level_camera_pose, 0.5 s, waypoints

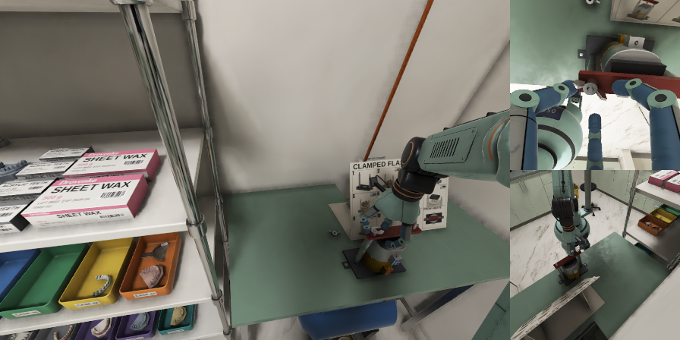R 355 464 329, 0 100 -1, 95 0 -30, 50, tips 0 -33 147, 28 16 147, -29 16 147. Base. Camera 663, 0 60 80, 100 0 0
R589616332500600499595500470050t500500500i500500500m500500500 B500500500

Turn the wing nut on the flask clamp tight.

R588616333500600500582500443052t500496501i501500500
